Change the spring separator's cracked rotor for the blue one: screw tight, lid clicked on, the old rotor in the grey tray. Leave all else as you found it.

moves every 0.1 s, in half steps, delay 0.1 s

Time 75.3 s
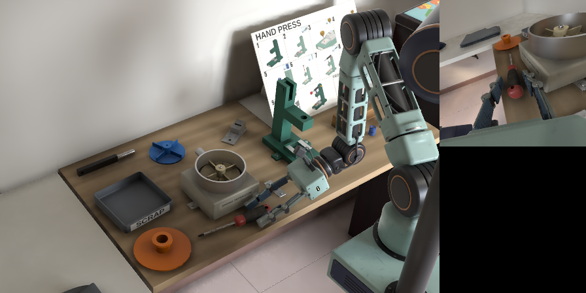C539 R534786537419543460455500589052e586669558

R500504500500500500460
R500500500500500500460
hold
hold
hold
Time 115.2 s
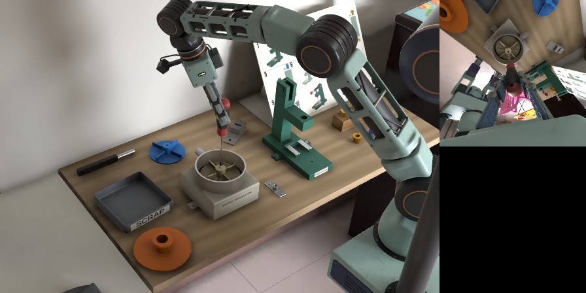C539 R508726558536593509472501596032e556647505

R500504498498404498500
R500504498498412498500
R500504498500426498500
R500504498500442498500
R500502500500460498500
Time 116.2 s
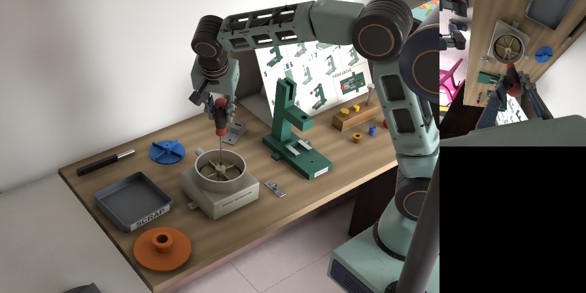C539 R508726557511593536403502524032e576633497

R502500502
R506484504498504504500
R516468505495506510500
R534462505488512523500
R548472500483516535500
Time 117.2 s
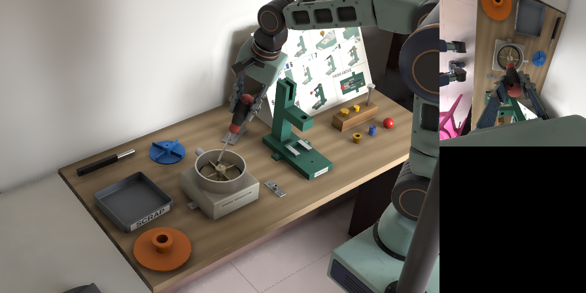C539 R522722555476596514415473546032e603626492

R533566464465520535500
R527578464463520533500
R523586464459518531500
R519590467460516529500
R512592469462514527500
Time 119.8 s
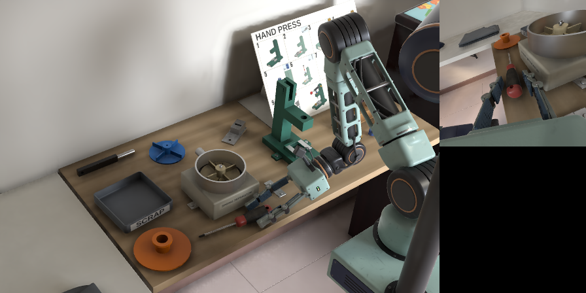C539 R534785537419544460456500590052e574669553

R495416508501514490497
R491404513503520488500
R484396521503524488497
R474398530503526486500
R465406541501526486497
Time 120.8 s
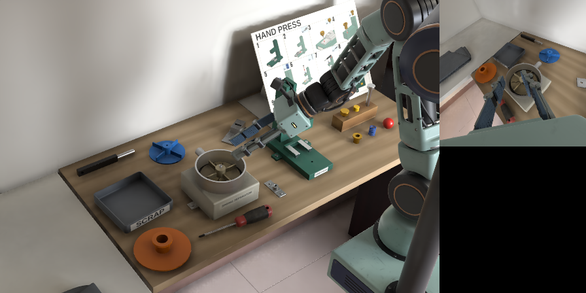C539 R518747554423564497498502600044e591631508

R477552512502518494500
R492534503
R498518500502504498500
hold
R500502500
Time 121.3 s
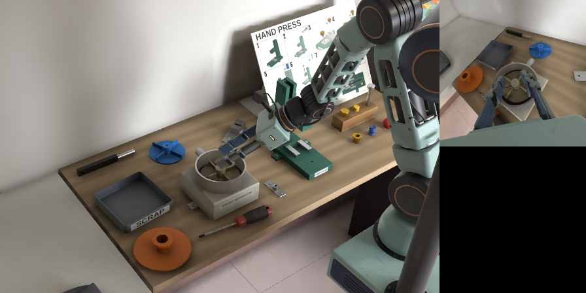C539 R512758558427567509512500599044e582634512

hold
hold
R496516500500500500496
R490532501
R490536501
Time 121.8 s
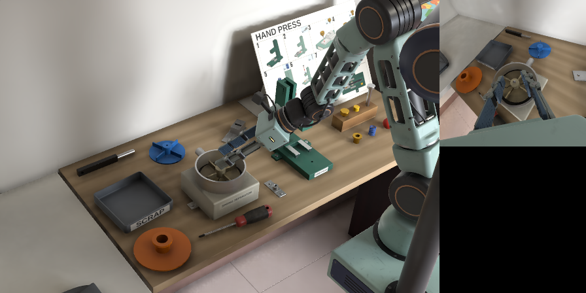C539 R512759558427567510513500599044e581635513

R494528502e469520514
R498514502
R498506500
hold
R500500500500500500460
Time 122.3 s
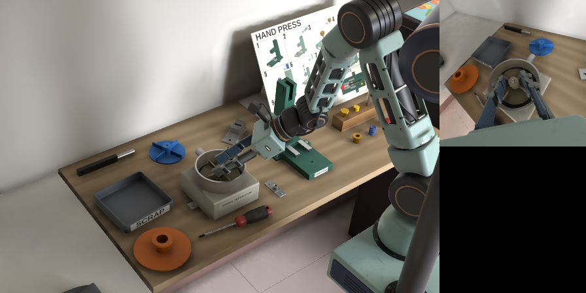C539 R510765558427567510513500599040e575639516

hold
hold
hold
hold
hold
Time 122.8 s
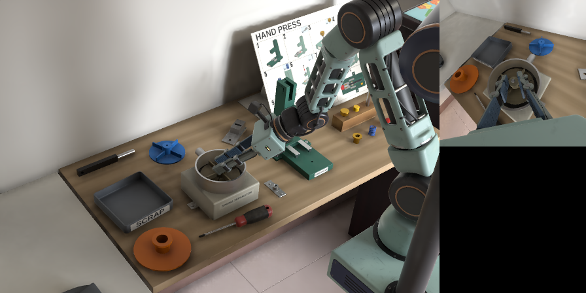C539 R510765558427567510513500599024e575639516

hold
hold
R500486500
R500470500
R500464500
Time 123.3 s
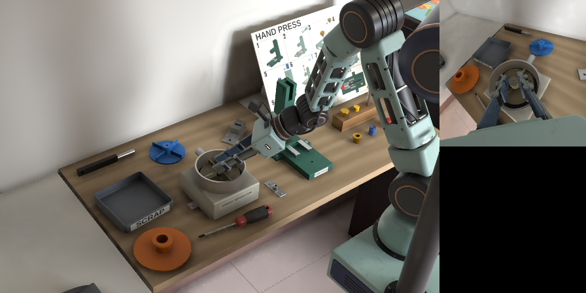C539 R510763558427567510513500599024e576638515

R498464500
R492458499500498500500
R480454496500494500500
R449460488500490500500
R417474480500488500500
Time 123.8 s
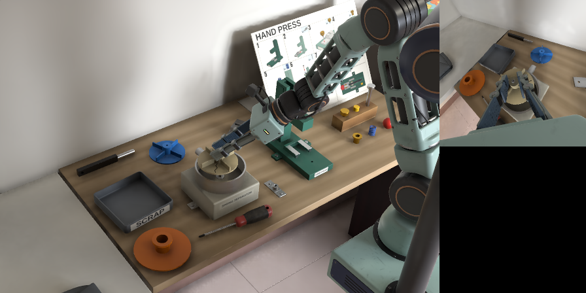C539 R507752557427568508510500600024e583633509

R401490478500488500500
R400504476500490502500
R398516476500490502500
R398524476500490502500
R401532478500490502500
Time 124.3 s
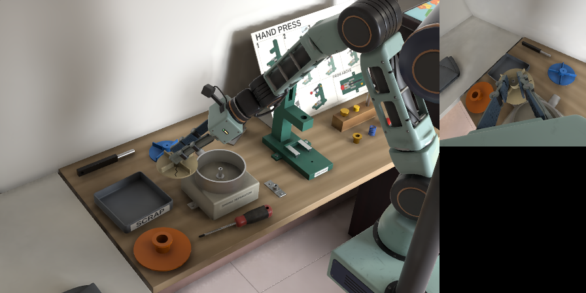C539 R480752551426568499499500600024e574637510

R405542479502490502500
R413552481502490502500
R425560482500490502500e433558515
R451554488500492502500
R476544494500494500500
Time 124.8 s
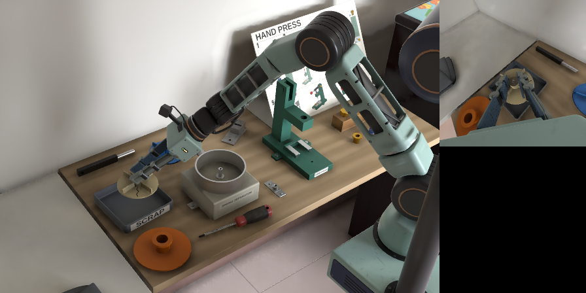C539 R457765545426567491489500599024e555651515

R492526499
R498512502
R500504500
hold
hold
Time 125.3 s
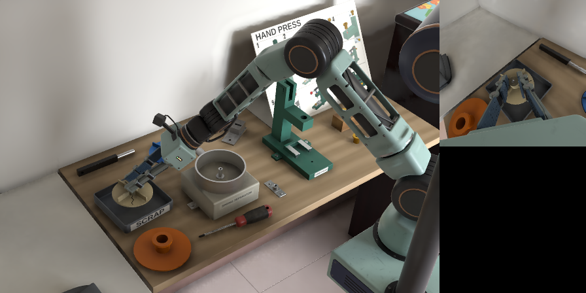C539 R454770544427567490487500599024e551656517

hold
R502516502
R504534502
R504540502
R502536500
R500528500
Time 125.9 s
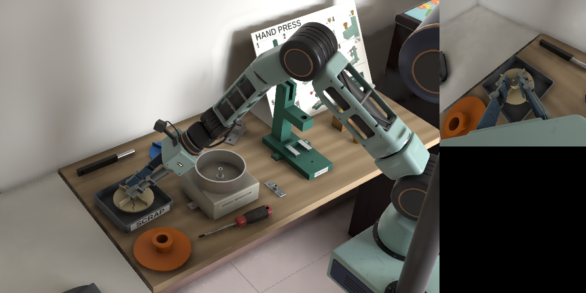C539 R455776545427567490487500599024e549659519

R500520500
R500510500
hold
hold
R500504498500498500519
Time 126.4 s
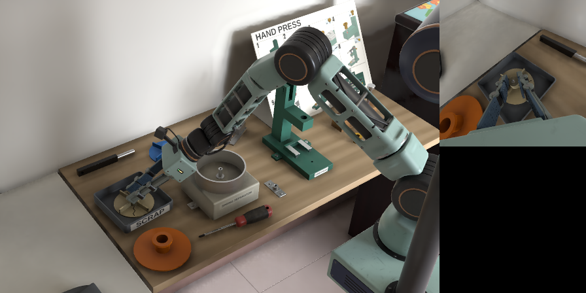C539 R455780545426567491487500599024e547662520

hold
R500502500
hold
hold
hold
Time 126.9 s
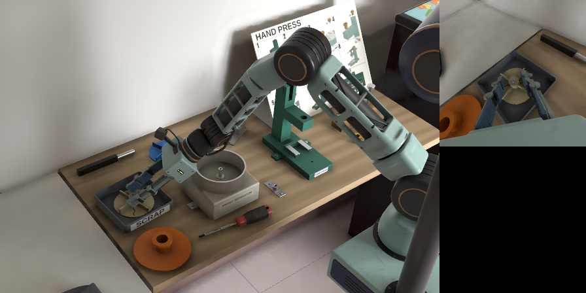C539 R455781545426567490486500599043e546663520

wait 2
R500478500
R502456504500502500500
R510448523500506500500
R521454546500508502500
R532464573500510504500
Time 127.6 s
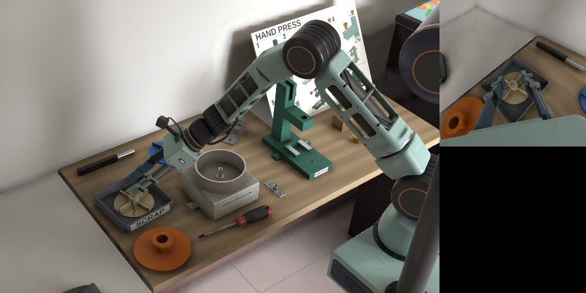C539 R456772548426567492489499599043e550658519

R539476593500510504500
R542486602500510502500
R542494600500510502500e511512535
R540500599500510504500e509518537
R540504603500510504500e509524543
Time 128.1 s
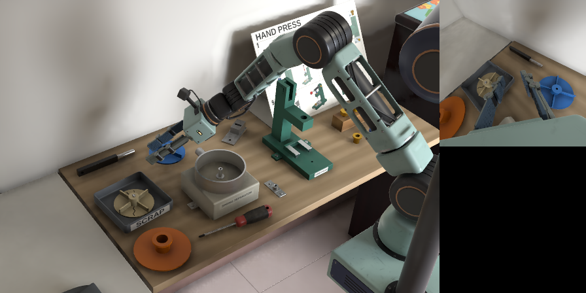C539 R467767573424565499498500600043e556657526

R538512603500510504500
R533518593500510504500
R522526572500510504500
R509526543502508502500
R501518518
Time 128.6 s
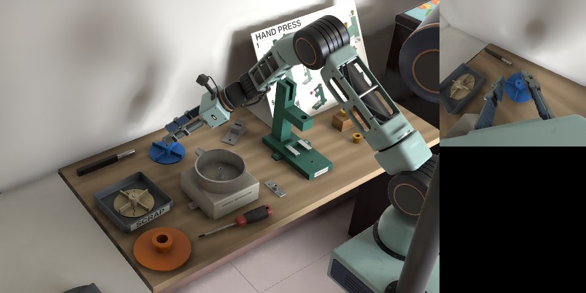C539 R475772597422562505507501600043e558665539

R501510508500502500500
hold
hold
hold
hold
R492518499500500500497
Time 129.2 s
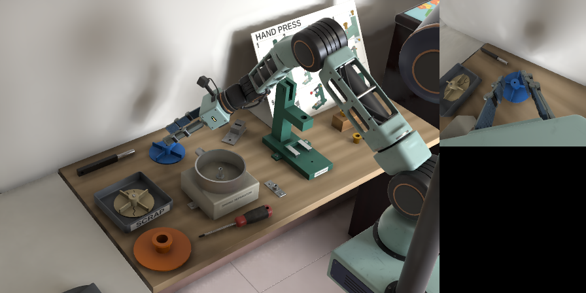C539 R475774599422562506508500600043e558667540

R486536501
R488540501
R492530499
R496516500
hold
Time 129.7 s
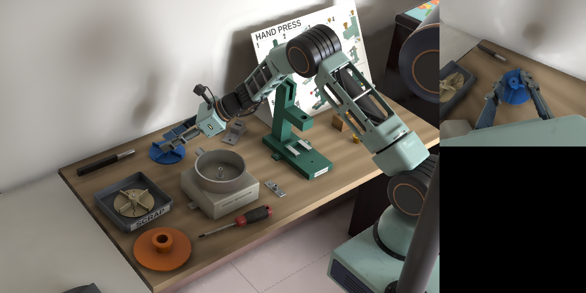C539 R472781599422562506508500600040e556673543

hold
R500500498502500500460
hold
hold
hold
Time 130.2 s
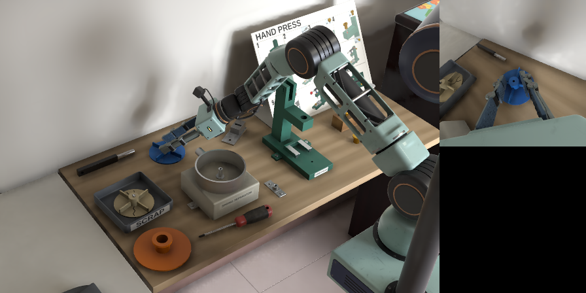C539 R472782599422562507508500600033e555673543

hold
hold
hold
hold
R502472500
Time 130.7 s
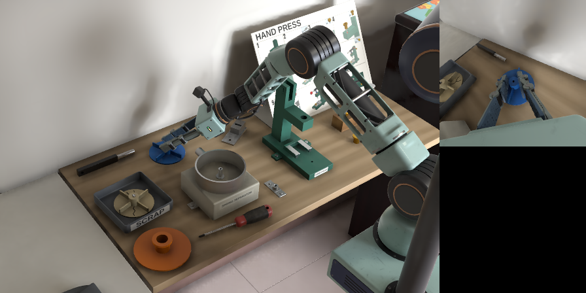C539 R472782599422562507508499600024e555673543

R504442498
R511418489e517446467
R518410477498498500500e523434458
R529408466e533428456
R540416455500496500500e542426453
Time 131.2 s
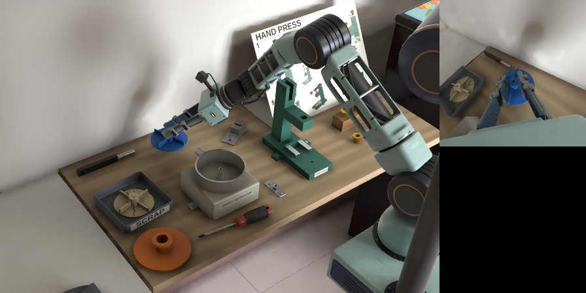C539 R475766596422562507508500600024e559662536

R551430444e546430449
R557440434500496500500
R564454429498496500500
R568470425498496500500
R570486421498496500500
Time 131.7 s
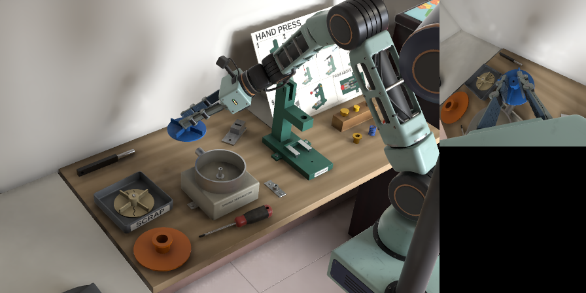C539 R489748581421562505506499600024e573643522

R568500421498496500500
R566518423498494500500
R560534430
R542540455
R522540476500498498500
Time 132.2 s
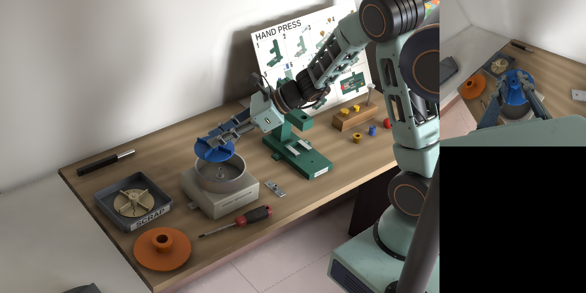C539 R507749561421561503504500600024e584634514

R507528490
R502514496
R502504498500498500500
hold
hold
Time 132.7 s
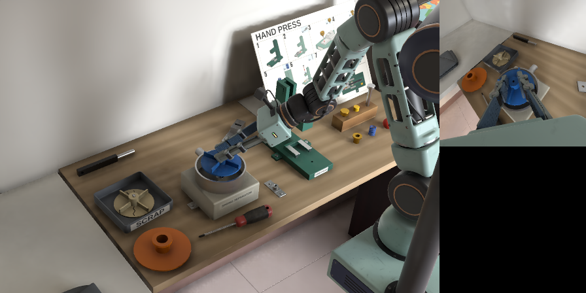C539 R510755558421562502502500600024e582636516

R498508500
R496518500
R496520500
R500518502
R502518500
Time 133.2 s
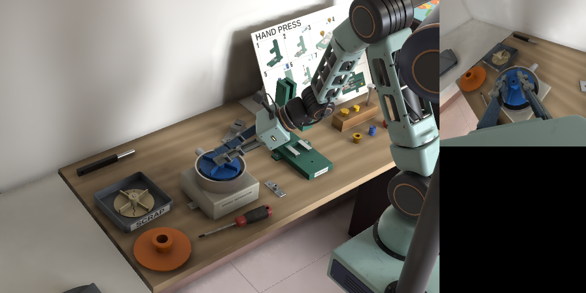C539 R510758558421562502502500600024e580638518

R500518500
R500522500
R500526500e477516512
R500534500
R504540498
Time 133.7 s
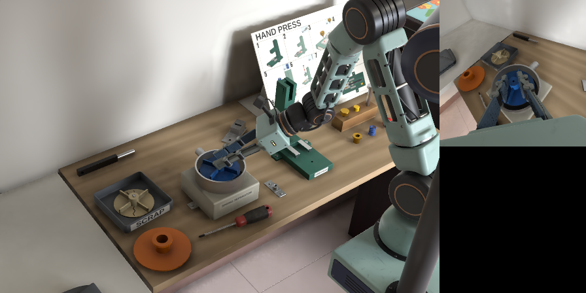C539 R509761558420560502502500600025e577640521

hold
R500506500
hold
hold
R500502500500500500519
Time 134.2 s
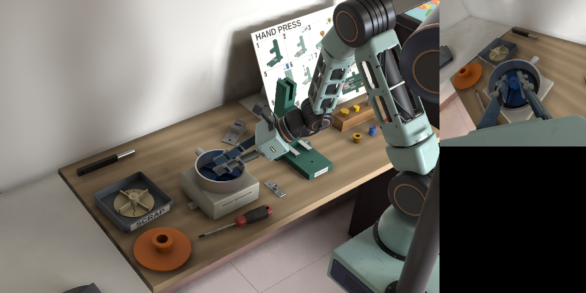C539 R510766558421561502502499600024e574643523

hold
hold
hold
hold
hold
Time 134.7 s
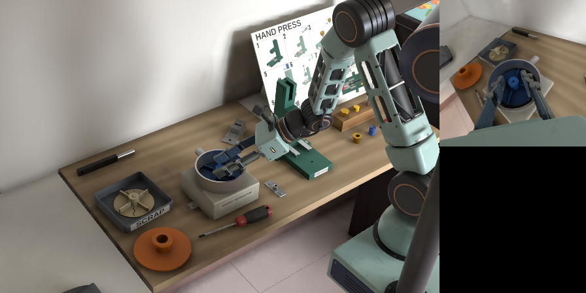C539 R510766558421561502502499600044e574643523

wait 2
R500480500
R496462500500500498496
R482456495499498490500
R463458491499498482493
R435470485500500478500
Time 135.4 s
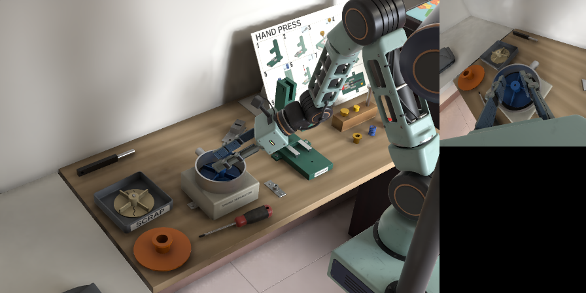C539 R508760558423563501501500600040e578638518

R415486481500500476495
R403500480502498476500
R403506478502498480496
R405512479500500480500
R403518478500500480495
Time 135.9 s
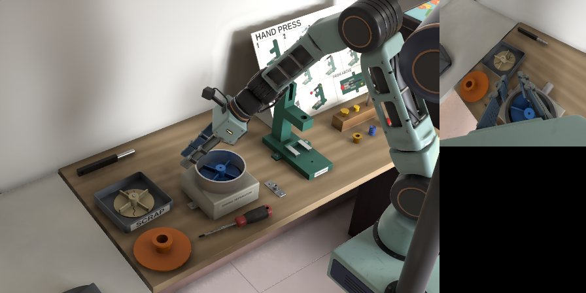C539 R486757552438579500499499600025e572638509

R407526479500500480500
R409532479500500478500
R413544479500500478500
R427550484500500480500
R451546490501500484500
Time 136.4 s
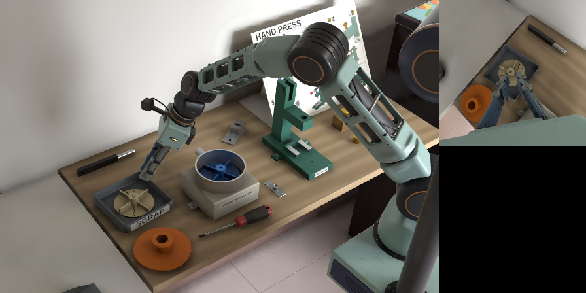C539 R461765546457590499498500600020e548653501

R472536496501500488500
R488520499
R494510500500500498500
R498504500500500500500
R500500500
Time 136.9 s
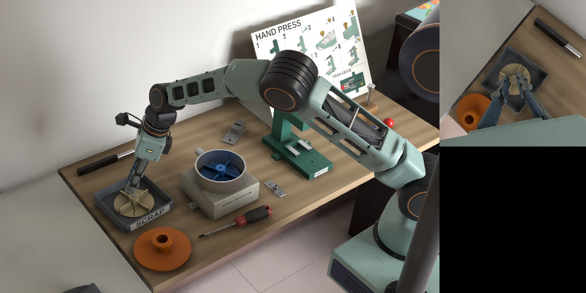C539 R454773545466594499497500600020e538664499

hold
hold
R498512500
R496524500
R496526500
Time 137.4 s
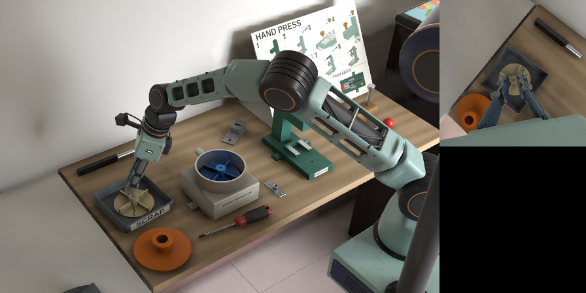C539 R453774545466594499497500600020e538664499

R500518498
R502516498
R502514500
hold
R500508500500500500497
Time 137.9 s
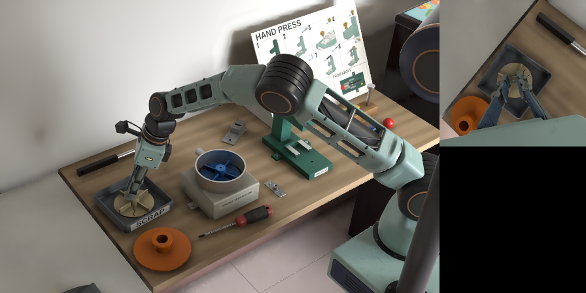C539 R453779544466594499497500600020e536667500

hold
hold
hold
hold
R500504502
R500500502
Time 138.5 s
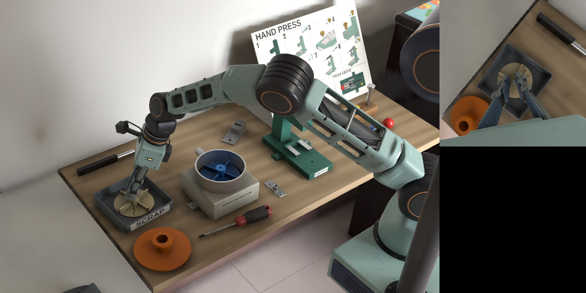C539 R453779544465594499497500600017e536667500

R500500500500500500503
hold
R500500500
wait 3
R500500500500500500480
hold
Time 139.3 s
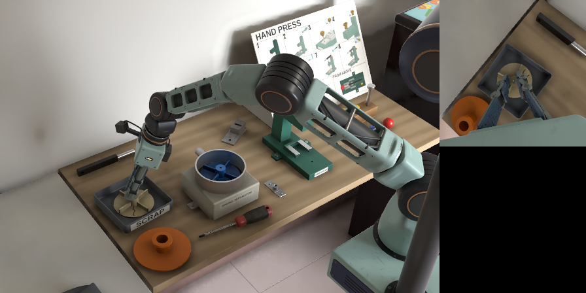C539 R453779544465594499497500600020e536666500

hold
hold
hold
hold
hold
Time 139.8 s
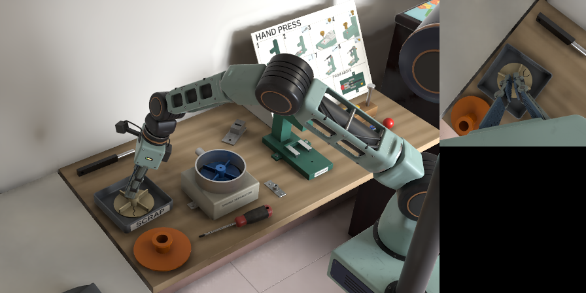C539 R453779544465594499497500600007e537666500

hold
R500488500
R502474500e505492488
R510462503500502498500
R522458504500504498500
R547448512500506500500
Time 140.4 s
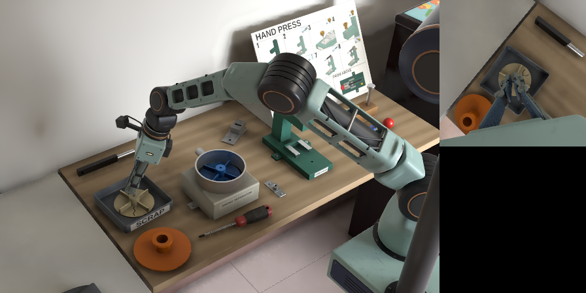C539 R454774545466594499498500600007e538665498

R569444517500506500500
R583446520500506500500
R589452521498506498500
R590458523498506498500
R592462523500506498500
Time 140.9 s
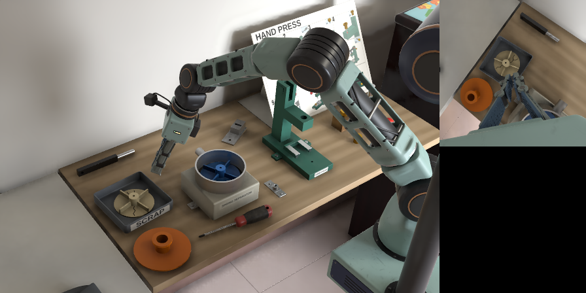C539 R472760549465594501504500600007e551649497

R596468524500506498500
R596474524500506498500
R596488526500506498500
R592502523498506498500
R563518515498506498500
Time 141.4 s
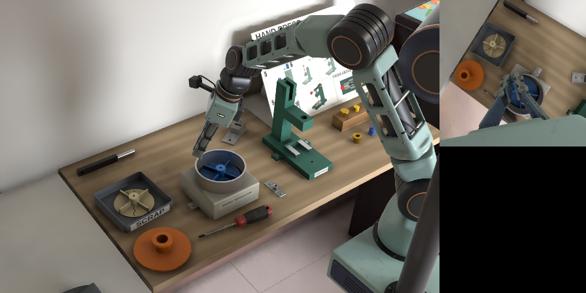C539 R498752556465594504509500600007e569637497

R531528508500504498500
R512524503
R504512502
R502504500
hold
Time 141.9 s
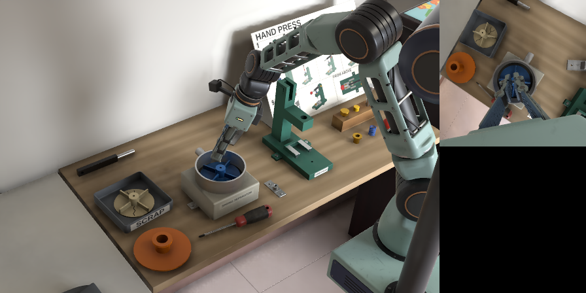C539 R507757558466594504512500599007e571636499

R500500500
hold
R500500500
R502508498
R502514496
R502516498
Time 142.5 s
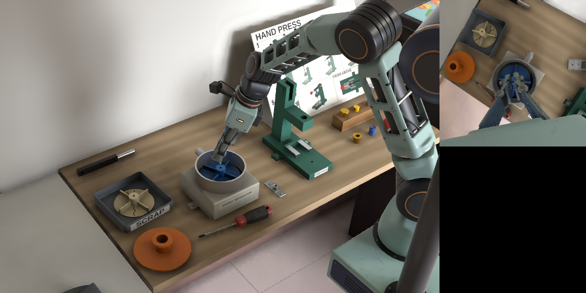C539 R508758558466594504512500599007e571637499

R500514498
R500514498
R500512500
R500512500
R500510500
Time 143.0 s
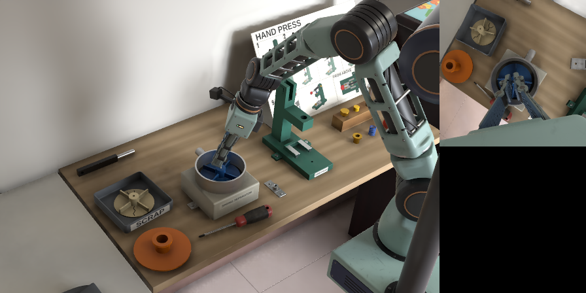C539 R508762558466594504512500599007e569638501

hold
hold
R500500500
hold
R500500500500500500513
hold
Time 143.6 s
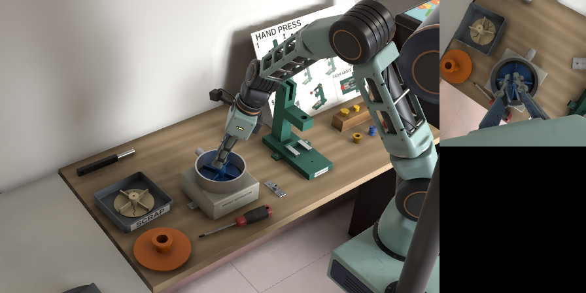C539 R508763558466594504512500599007e568638501

hold
hold
hold
hold
R500480500
R502460498500498504506
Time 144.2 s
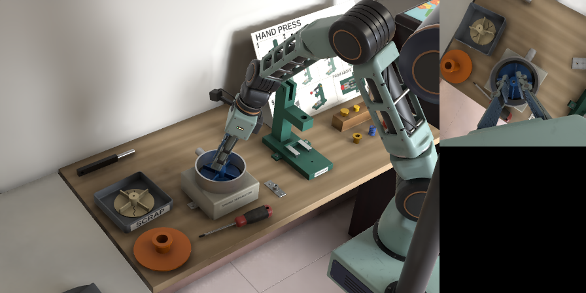C539 R508763558466594504512500599020e568638501

R512446495495490514500
R527446490490480521513
R548462482490474527500
R567482469490472531506
R575504464489472533500e534494529
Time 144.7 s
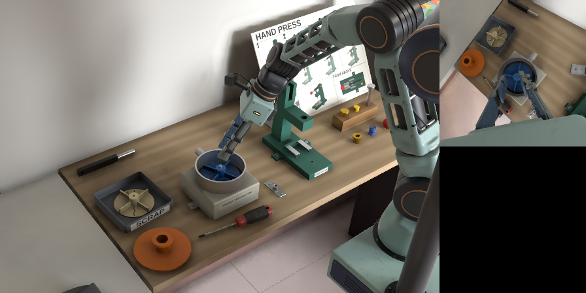C539 R514751556453588495499506600033e582632502

R573524464491474533507e505506542
R567542463492476531500e485522563
R561552465494476532507e471538586
R549560466496478532500e464556606
R539568467495478534500e460578623
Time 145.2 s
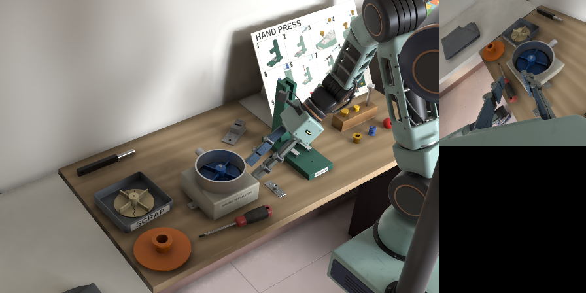C539 R533758546432569475474509596051e584636516

R522574470495480534500
R508574475498482530500
R497558482498486524500
R493542487499492516500
R494524494501496508500
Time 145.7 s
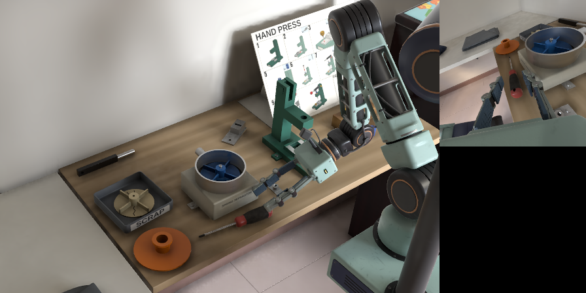C539 R538776539420545461457502590051e576660548

R496510496
R498504498500498500500
hold
R500500500500500500500
hold
